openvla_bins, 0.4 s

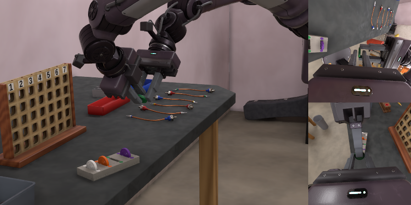R -28 -18 1228, -34 85 -40, -86 -11 51, 31. L -38 -18 1212, 39 52 76, 34 -85 40, 16. Camera 439, -3 -97 -25

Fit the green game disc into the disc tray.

128 128 128 128 128 128 110 129 128 128 128 128 127 0
